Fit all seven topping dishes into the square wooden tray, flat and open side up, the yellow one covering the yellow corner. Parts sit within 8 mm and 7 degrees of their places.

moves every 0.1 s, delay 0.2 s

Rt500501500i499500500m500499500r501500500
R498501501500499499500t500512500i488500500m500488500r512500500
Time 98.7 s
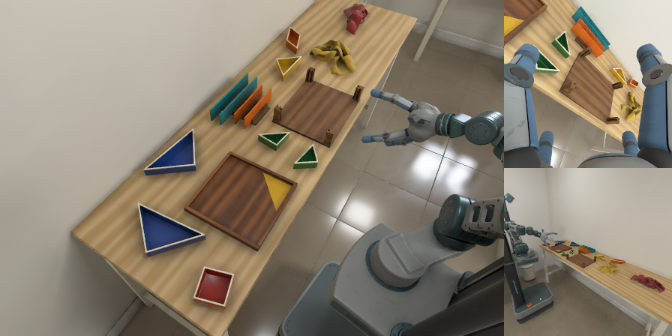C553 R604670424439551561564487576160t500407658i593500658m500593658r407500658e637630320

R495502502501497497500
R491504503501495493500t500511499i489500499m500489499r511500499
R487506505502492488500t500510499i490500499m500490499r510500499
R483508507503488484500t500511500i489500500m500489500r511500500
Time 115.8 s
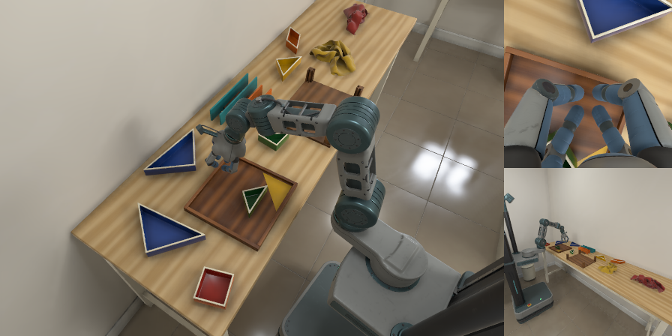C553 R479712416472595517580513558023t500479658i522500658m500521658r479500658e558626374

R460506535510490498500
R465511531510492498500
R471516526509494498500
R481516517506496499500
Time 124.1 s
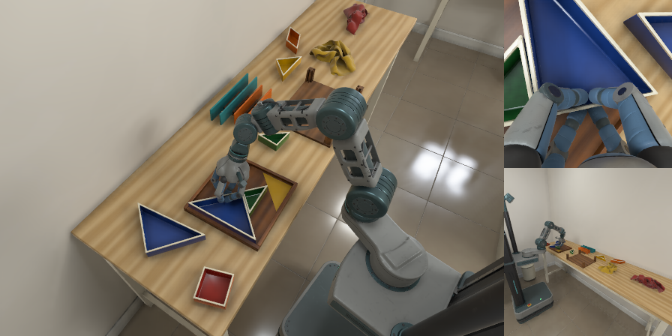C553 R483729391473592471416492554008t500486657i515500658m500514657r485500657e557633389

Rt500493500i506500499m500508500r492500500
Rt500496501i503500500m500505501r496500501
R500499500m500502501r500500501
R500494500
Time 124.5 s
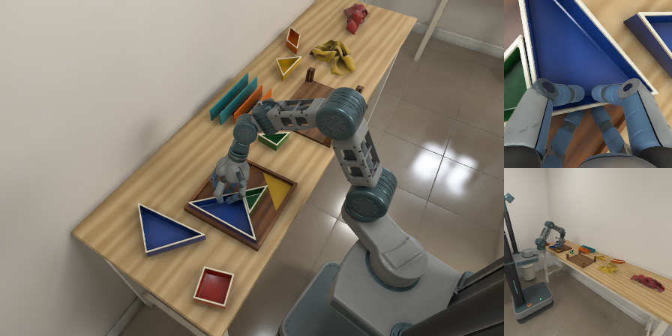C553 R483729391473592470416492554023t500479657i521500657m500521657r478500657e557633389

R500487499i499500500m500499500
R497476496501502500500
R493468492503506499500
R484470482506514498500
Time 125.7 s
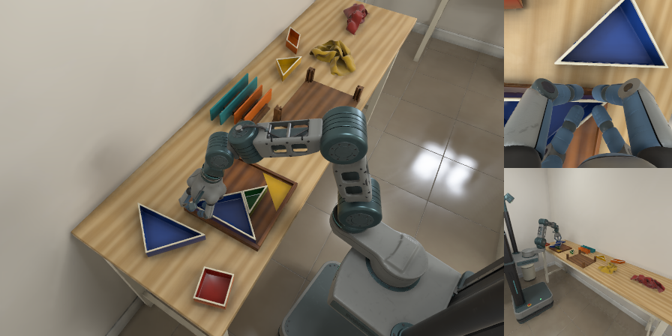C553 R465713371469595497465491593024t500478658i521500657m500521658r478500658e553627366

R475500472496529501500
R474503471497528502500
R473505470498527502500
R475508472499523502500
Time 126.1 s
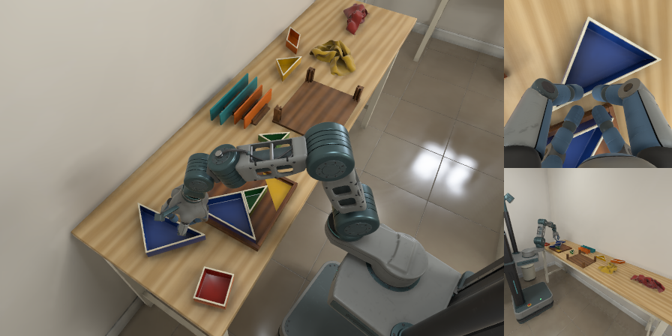C553 R454713359469595505507497600024t500478658i521500657m500521658r478500658e544629356

R478510476499518502500
R486512484500512502500
R493511492501506502500
R498507497
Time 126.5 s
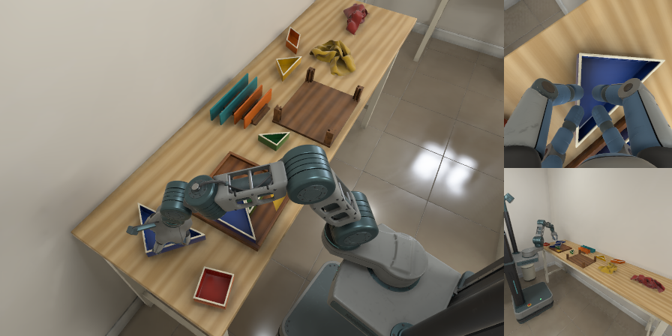C553 R444717348470594513538500593024t500478658i521500657m500521658r478500658e533633345

hold
hold
hold
R500504500
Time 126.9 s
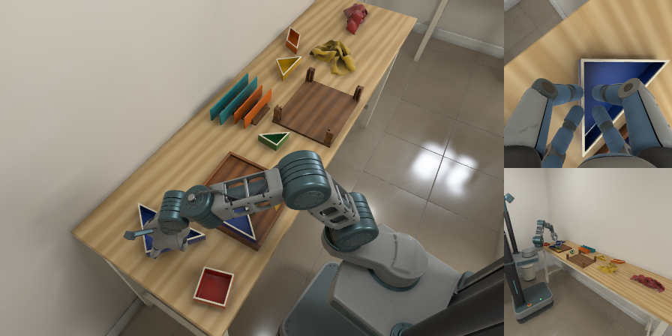C553 R443719347469594514541499591024t500478658i521500657m500521658r478500658e531635342

R500508501
R500514501499500499500
R500518500
R500518500
R500516500
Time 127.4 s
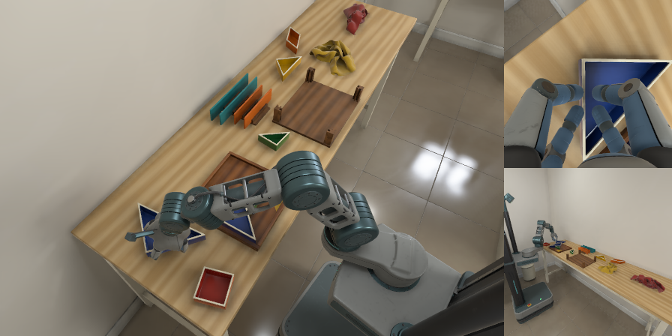C553 R443723347469594514540500591024t500478658i521500657m500521658r478500658e530636343

R500512500
R500508500
hold
hold
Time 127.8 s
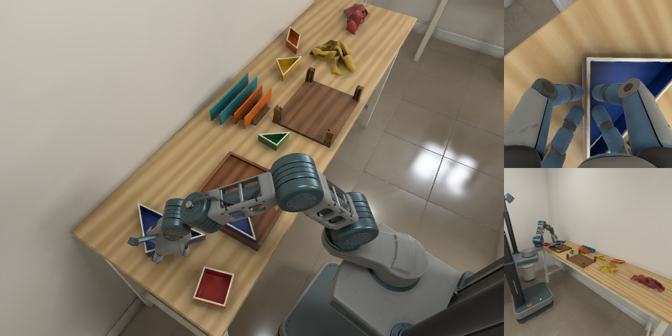C553 R443729347470594514541500591024t500478658i521500657m500521658r478500658e528638343

hold
Rt500506500i496500500m500495500r505500500
hold
Rt500506500i496500501m500495500r505500500
Rt500506500i495500501m500494500r506500500
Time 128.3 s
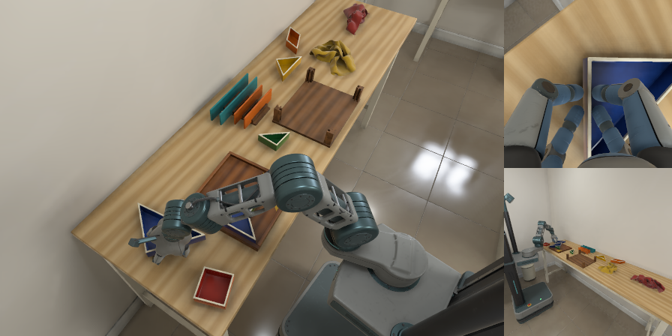C553 R443730347470594514540500591022t500479658i521500657m500521658r479500658e527638343

Rt500506500i495500500m500494500r506500500
Rt500502499i498500499m500499499r502500499
R500501501t500509494i486500491m500487492r513500492
Rt500516489i473500483m500475483r525500483
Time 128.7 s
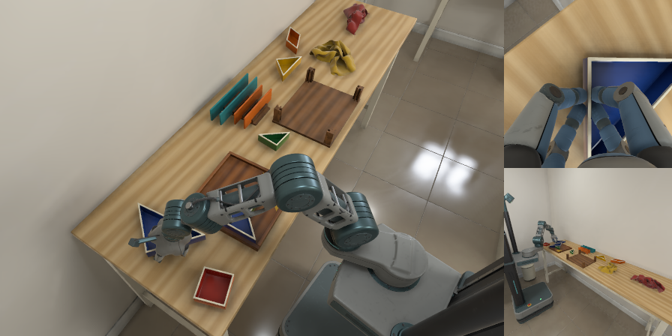C553 R443730347470594514540500591010t500486659i517500659m500515658r484500658e527638343

Rt500522486i466500476m500467477r532500477
Rt500520487i468500478r530500479
R500495500m500469478
R500489500
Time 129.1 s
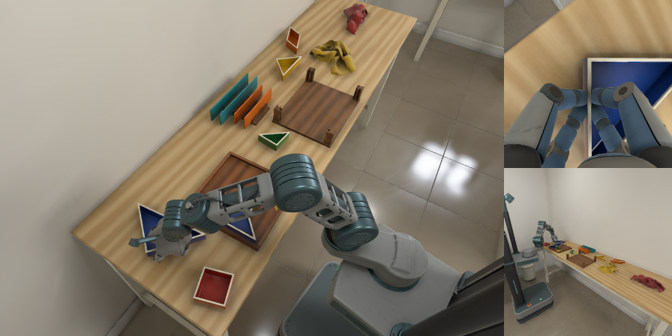C553 R443731347470594513540500591006t500489656i514500657m500513657r487500656e527638343

R502478502501499500500
R506466506501497500500
R513461517500491501500
R524467532500484501500e534483531
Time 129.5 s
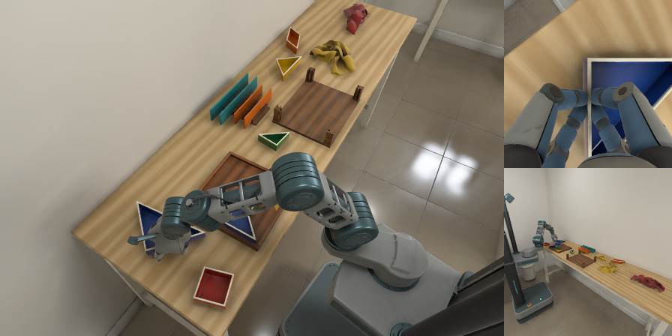C553 R443727347470594513540500592005t500489656i514500657m500513656r487500656e529637343

R532478543501477500500e539484539
R535488546501472500500
R535494544500470500500
R534498543500470499500
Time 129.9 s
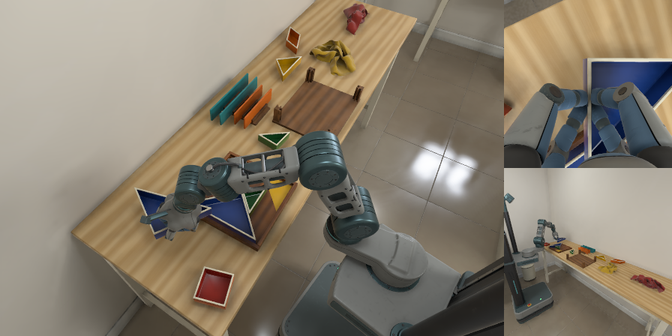C553 R452713359467594507520500598005t500489656i514500657m500513656r487500656e542630354

R532500543500469499500
R531500542500469500500
R531500542499469500500
R532499543499469500500
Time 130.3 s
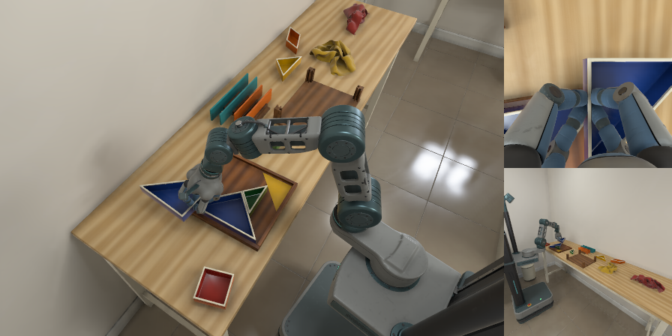C553 R466712377468594493476499597005t500489656i514500657m500513656r487500656e554627369

R533500544500469500500
R534501545500470501500
R533502544500473501500
R530503540500477500500
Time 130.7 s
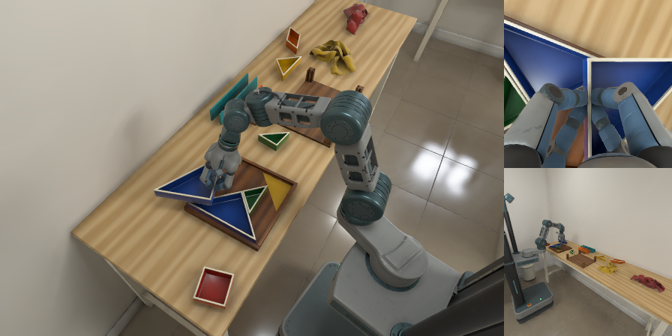C553 R479712394474594479436500577005t500489656i514500657m500513656r487500656e559629384

R523505531500483500500
R514507519499490500500
R507505510499495500500
R503502504
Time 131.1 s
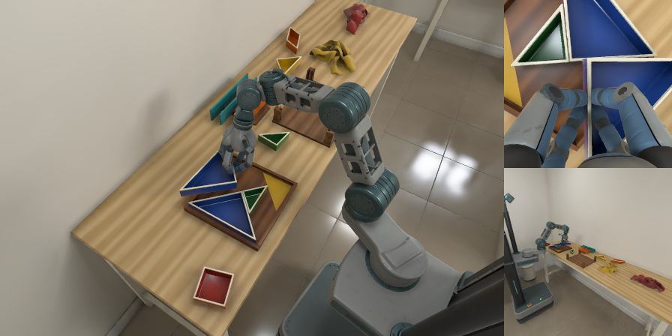C553 R492713410482594472414499552005t500489656i514500657m500513656r487500656e560634396

hold
R500499499
R499499499500500501500t500518489i469501478m501469478r529501480
hold
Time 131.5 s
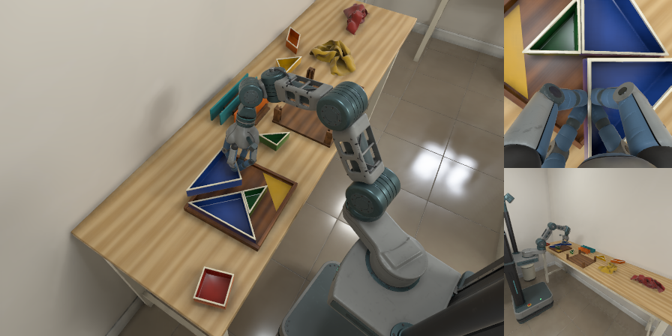C553 R494715413484594470412500548005t500489656i514500657m500513656r487500656e560636399

hold
R501503500500501500500
R501508499501502499500
R501511499
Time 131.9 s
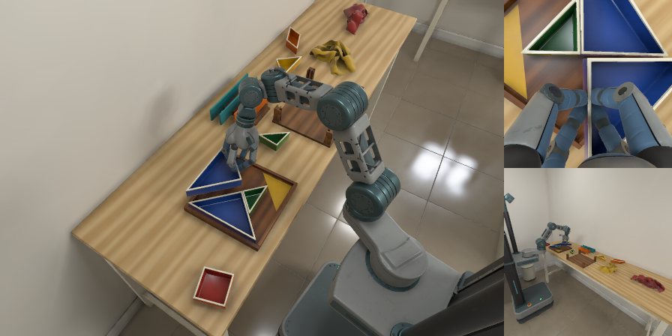C553 R494715413484594471412500547005t500489656i514500657m500513656r487500656e560635399

R501511499
R501511499
R501510497
R501508496
